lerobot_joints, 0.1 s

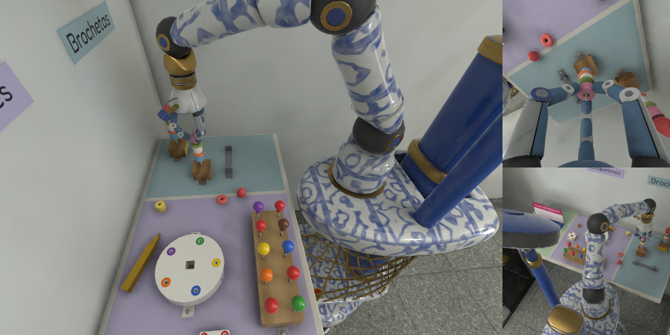R joints -23 30 -48 93 24 67 27, 524 -95 165, 1 0 -100, 54 -84 0, 22, tips 0 -19 146, 17 9 146, -16 10 146. Torso joints 519. Base. Camera 398 449 576, -5 -70 -71, -100 6 0
{"j1.pos": -22.7, "j2.pos": 30.1, "j3.pos": -47.6, "j4.pos": 92.9, "j5.pos": 24.0, "j6.pos": 67.4, "j7.pos": 26.6, "grip.pos": 16, "thumb_x.pos": 0.0, "thumb_y.pos": -19.1, "thumb_z.pos": 146.0, "index_x.pos": 17.4, "index_y.pos": 9.4, "index_z.pos": 146.0, "middle_x.pos": -15.9, "middle_y.pos": 9.7, "middle_z.pos": 145.9, "t1.pos": 519.4, "forward.pos": 0.0, "left.pos": 0.0, "turn_left.pos": 0.0}

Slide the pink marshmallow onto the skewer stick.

{"j1.pos": -22.7, "j2.pos": 30.1, "j3.pos": -47.6, "j4.pos": 93.3, "j5.pos": 24.1, "j6.pos": 66.9, "j7.pos": 26.5, "grip.pos": 5, "thumb_x.pos": 0.0, "thumb_y.pos": -17.1, "thumb_z.pos": 145.0, "index_x.pos": 13.4, "index_y.pos": 7.4, "index_z.pos": 144.0, "middle_x.pos": -13.0, "middle_y.pos": 8.2, "middle_z.pos": 144.8, "t1.pos": 519.4, "forward.pos": 0.1, "left.pos": 0.1, "turn_left.pos": 0.0}
